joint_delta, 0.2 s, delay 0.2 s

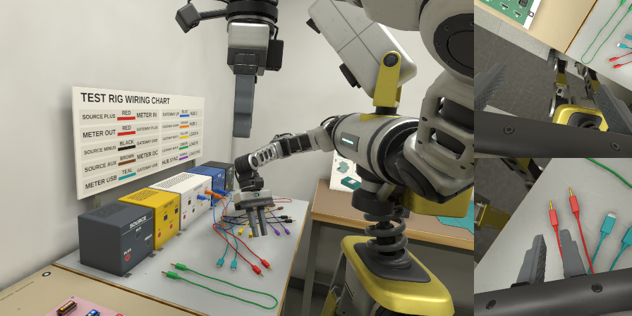R joints 58 56 -79 122 93 -70 -62, 288 -113 83, -27 43 -86, 85 53 0, 19. L joints 139 54 -101 106 -54 109 -125, 343 242 423, 0 0 -100, 0 -100 0, 110. Torso joints 480. Base. Camera 329 635 453, 5 -98 -20, -100 -7 6

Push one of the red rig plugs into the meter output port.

R460452447476415557531500 B500500500
